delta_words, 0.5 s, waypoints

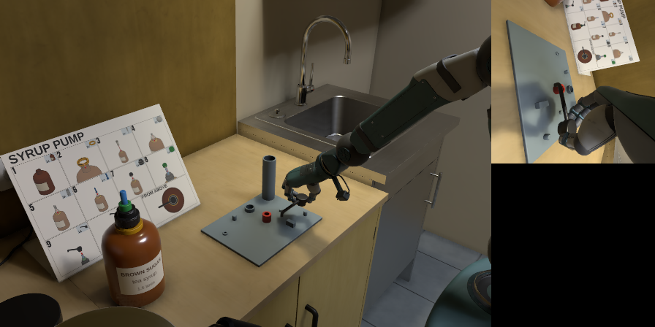R 148 630 968, 11 91 40, -96 0 28, 22, tips 15 29 124, 22 67 125, 4 65 124. Camera 1500, 0 48 88, 100 0 0

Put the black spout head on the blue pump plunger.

R left 145 up 97 near 97 ccw 18 close 14t505541480i498477491m501481490
